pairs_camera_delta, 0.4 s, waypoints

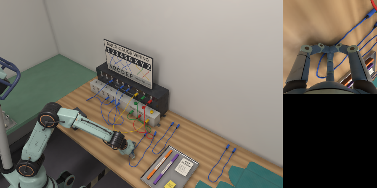R -59 354 1411, 29 46 84, 95 -9 -29, 0, tips 0 -6 133, 5 4 134, -6 5 134. Base. Camera 1186, -3 -76 -65

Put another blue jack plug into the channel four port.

position x=-60 y=+1 z=+1 rotation rx=-3.5 ry=+3.8 rz=+8.6 thumb thumb_x=+0 thumb_y=+8 thumb_z=-6 index index_x=-12 index_y=-8 index_z=-10 middle middle_x=+11 middle_y=-8 middle_z=-9 | base forward=+0 left=+0 turn_left=+0.0
